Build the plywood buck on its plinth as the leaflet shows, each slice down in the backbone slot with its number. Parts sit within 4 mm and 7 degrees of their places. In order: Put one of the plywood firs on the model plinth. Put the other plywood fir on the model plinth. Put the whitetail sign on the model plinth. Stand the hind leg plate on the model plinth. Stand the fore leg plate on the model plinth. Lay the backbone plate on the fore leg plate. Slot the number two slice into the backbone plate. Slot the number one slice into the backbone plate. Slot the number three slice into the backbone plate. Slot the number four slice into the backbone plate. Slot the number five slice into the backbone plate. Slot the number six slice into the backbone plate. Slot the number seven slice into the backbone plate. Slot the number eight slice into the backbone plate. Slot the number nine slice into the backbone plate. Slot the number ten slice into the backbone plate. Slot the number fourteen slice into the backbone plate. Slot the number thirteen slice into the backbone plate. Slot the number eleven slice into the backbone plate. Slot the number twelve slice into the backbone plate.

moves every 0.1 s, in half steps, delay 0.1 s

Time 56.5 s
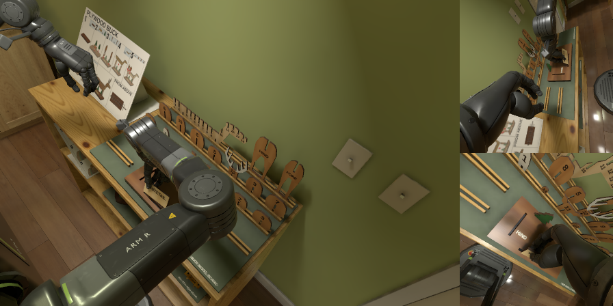C550 R467690369476588459562546564002t515539625i524555626m507557625r490542558l478541552e508610310 L416638411500600500401500516014t515468624i523439626m507438626r490460566l478461560e321610397

hold
hold
R501500496502506499500
R501504496502510499500
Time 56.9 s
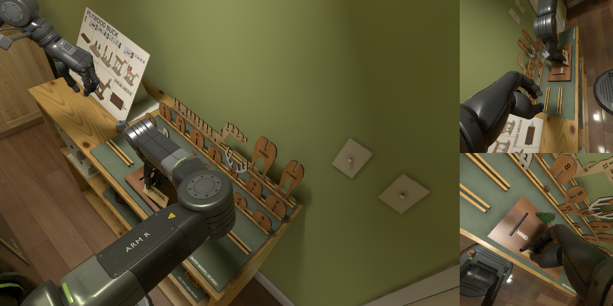C550 R467690369476588459562546564002t515539625i524555626m507557625r490542558l478541552e507611310 L416638410500600500401500516014t515468624i523439626m507438626r490460566l478461560e321610397

R500508494
R501508496
R502506499501500498500
R502502501505500494500
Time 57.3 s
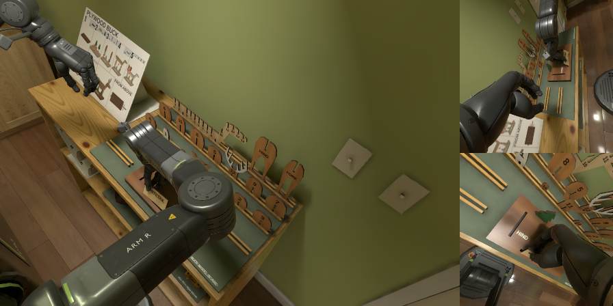C550 R467692369475589461565545561002t515539625i524555626m507557625r490542558l478541552e507612310 L416638411500600500401500516014t515468624i523439626m507438626r490460566l478461560e321610397

R499498496512500490500
R493494490520500483500
R489494485526500475500
R488494483527500473500e487476512
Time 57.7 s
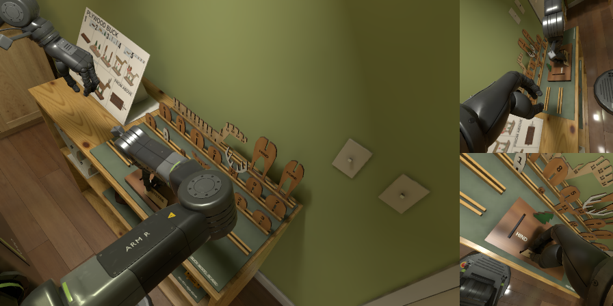C550 R467693368484594470568532565002t515539624i524555626m507557625r490542558l478541552e508611310 L416638411500600500401500516014t515468624i523439626m507438626r490460566l478461560e321610397

R487496483529500472500t502508498i500495499m499495498r500501500
R488498487527500473500
R486500488523500474500e481514518 Le500500500
R489502491521500481500e487532512
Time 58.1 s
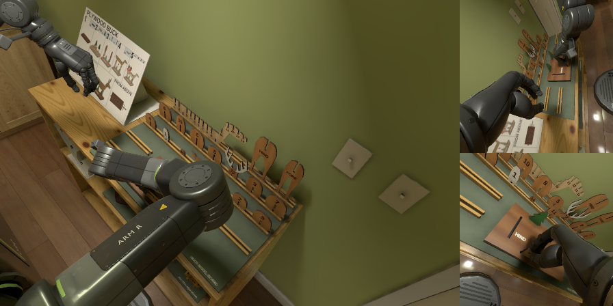C550 R465692366504599491572504569002t515539625i525555626m506556625r490542558l478541552e505607313 L416638410500600500401500516014t515468624i523439626m507438626r490460566l478461560e321610397

R494502494517500495500e505528496
R501500496511500507500e513514488
R503500495505500509500
hold
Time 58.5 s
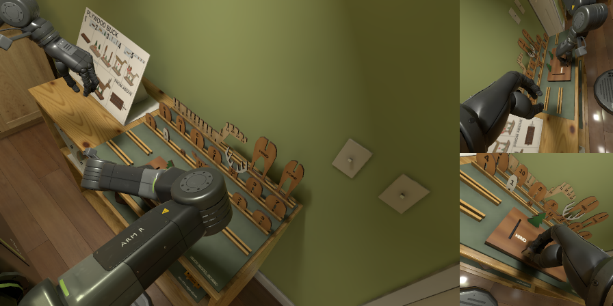C550 R464693366506600501572495569002t515538625i525555626m506556625r490542558l478541552e505612312 L416638410500600500401500516014t515468624i523439626m507438626r490460566l478461560e321610397

Rt501509497m500497499
hold
hold
R501498498501498504500
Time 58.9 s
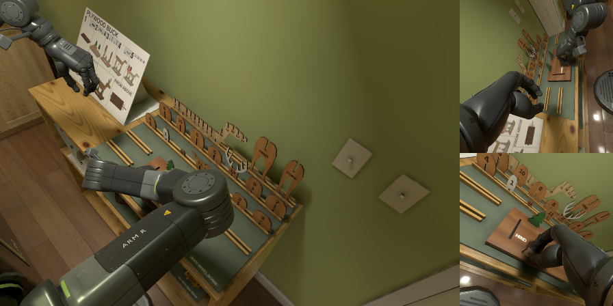C550 R464693366505600501572496569002t515539625i525555626m506556625r490542558l478541552e506612312 L416638411500600500401500516014t515468624i523439626m507438626r490460566l478461560e321610397

R503500497504496507500
R505502496507496508500
R505504494509498510500
R503510495
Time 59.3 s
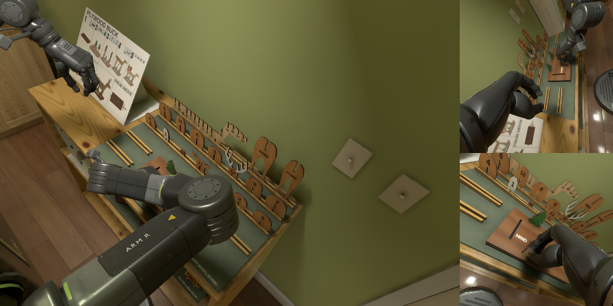C550 R464694366500600504571497571002t515539625i525555626m506556625r490542558l478541552e508613309 L416638410500600500401500516014t515468624i523439626m507438626r490460566l478461560e321610397

R501514498500500500500e501520498
R500510500e495518504
Re497506503
hold
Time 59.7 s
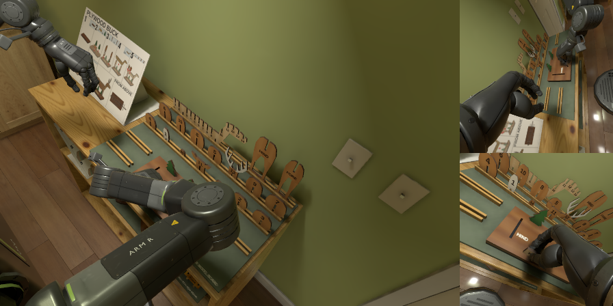C550 R465696366499600505571497571002t515539625i525555626m506556625r490542558l478541552e509616308 L416638411500600500401500516014t515468624i523439626m507438626r490460566l478461560e321610397

R499500498500500500500
Rt501507498i498496498m500498499
Rt500502500i499499500m500499500
Rt500499500i500501500m500501500
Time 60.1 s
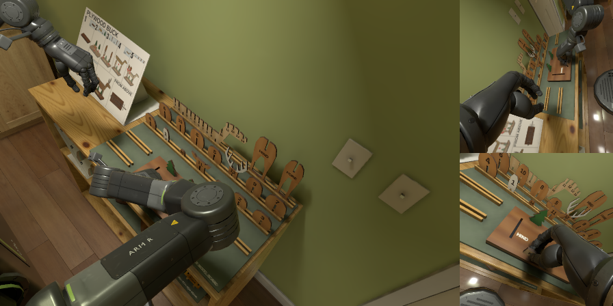C550 R465696366499600505571497570002t515539625i524555626m506556625r490542558l478541552e509616308 L416638410500600500401500516014t515468624i523439626m507438626r490460566l478461560e321610397

Rt500499500i501501500m500501500
Rt500498500i501502500m500502500
Rt500498500i500503500m500503500
Rt500495500i500507500m500506500r500499501l500500501
Rt500496499i499505499m500504500r500500503
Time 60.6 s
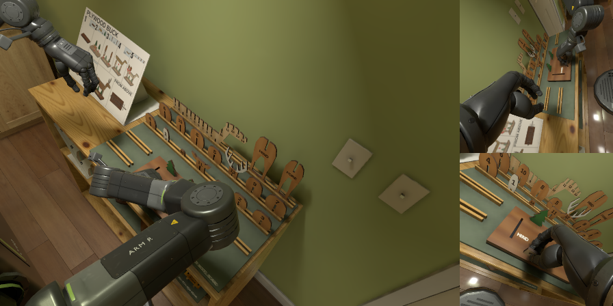C550 R465696366499600505571497571007t515536625i525558626m506559625r490542558l478541552e509616308 L416638411500600500401500516014t515468624i523439626m507438626r490460566l478461560e321610397

Ri499502499m500501500r500500504l501497503
Rr500500504l501498504
Rr500500503
Rr500500502
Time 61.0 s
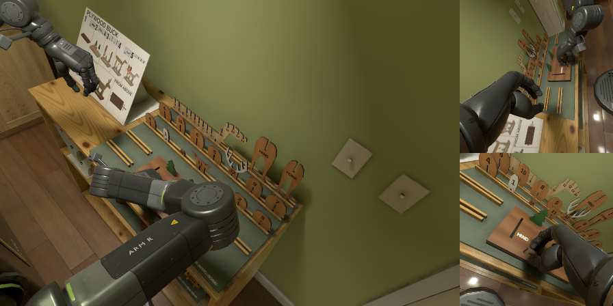C550 R465696366499600505571497571015t515532624i524562625m506562625r490542562l479538555e509616308 L416638410500600500401500516014t515468624i523439626m507438626r490460566l478461560e321610397

Rr500500502l501500502
hold
Rr500499501l500500502
R501494496r500499501
R501474496
R504452499r500499501
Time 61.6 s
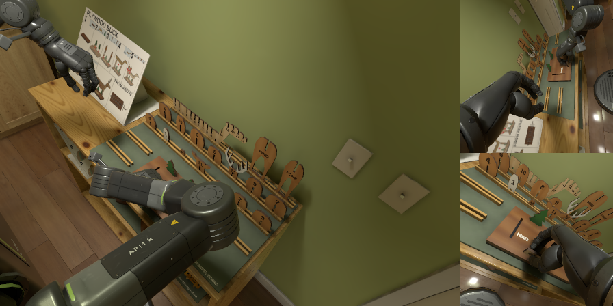C550 R465696366499600505571497571014t515532624i524562625m506561625r490541565l479539559e509616308 L416638411500600500401500516014t515468624i523439626m507438626r490460566l478461560e321610397

R523436508
R548432515498500499500
R571434520e526448463
R585438526e528450456
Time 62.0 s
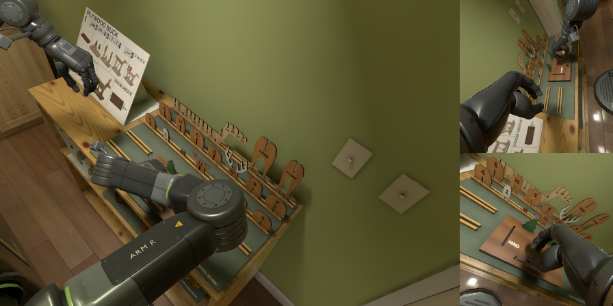C550 R470684368500600505571497570015t515532624i524562625m506561625r490540566l478539559e513609304 L416638410500600500401500516014t515468624i523439626m507438626r490460566l478461560e321610397

R593442530e525460457
R595448530498498501500e521472460
R597450529e518476463
R597452529e512478471
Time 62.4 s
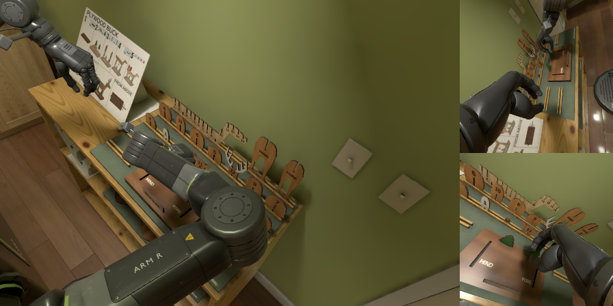C550 R488672374499600503571498571014t515532624i524562625m506561625r490540566l478539559e518600295 L416638410500600500401500516014t515468624i523439626m507438626r490460566l478461560e321610397

R599452530499500498500
R599454530
R599458530
R599460529498500499500
